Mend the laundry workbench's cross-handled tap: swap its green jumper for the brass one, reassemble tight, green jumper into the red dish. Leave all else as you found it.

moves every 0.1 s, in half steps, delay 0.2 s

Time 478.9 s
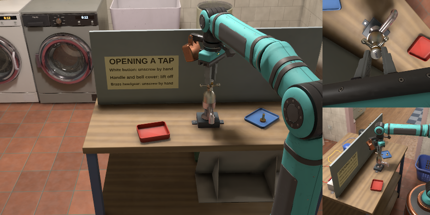C531 R544654547500600500447500415023

R500492498500358500500
R500492498500358500500
R500492498500358500500
R501492498500358500500
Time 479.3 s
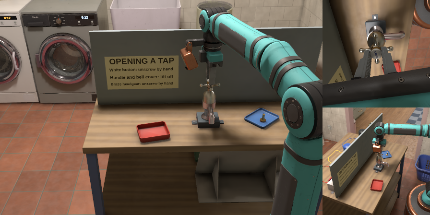C531 R544654546500600500527500404023

R499492497500358500500
R500490497500358500500
R501490497500366500500
R499490498500404500500
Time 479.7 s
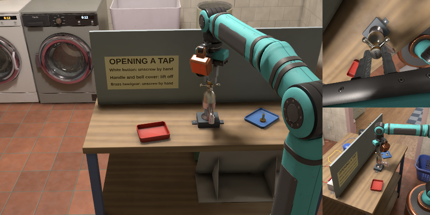C531 R544654546500600500589500455023

hold
hold
hold
hold
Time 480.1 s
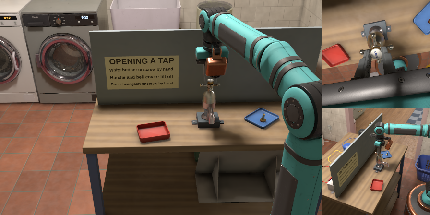C531 R544654546501600500600499505023

hold
R500498498
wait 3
R500494498500546502520
R500492498500592502500
R500492498500626500500
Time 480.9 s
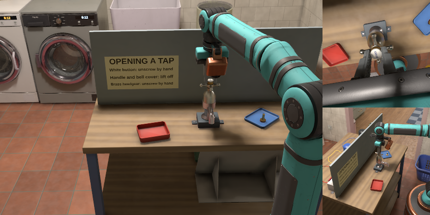C531 R544654546501600500600499505023

R500496498500638500500
R499498498500642500500
R501498497500642500500
R500498497500642500500
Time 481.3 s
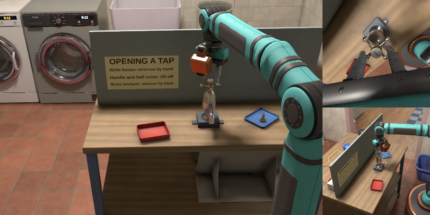C531 R544654546500600500585500447043

R501498498502642501500
R501500498502642501500
R501500496502642500500
R500498498500642500500
